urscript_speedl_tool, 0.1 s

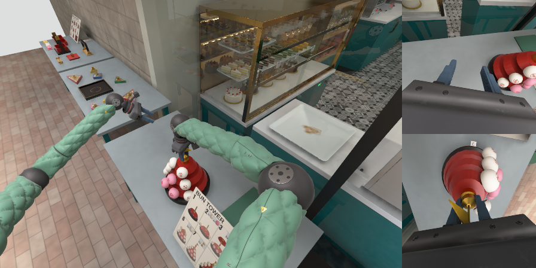R -91 753 634, 0 100 0, -50 0 -86, 29. L -290 711 887, 75 64 17, 23 0 -97, 56. Base. Camera 998, -1 69 72, 100 1 0

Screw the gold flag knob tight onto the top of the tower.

speedl(in_tool([0.000, 0.000, 0.000, 0.00, 0.00, 0.00]), a=5) # right
rq_move(255) # right
speedl(in_tool([0.000, 0.000, 0.000, 0.00, 0.00, 0.00]), a=5) # left
rq_move(125) # left
set_base([0.000, 0.000, 0.00])
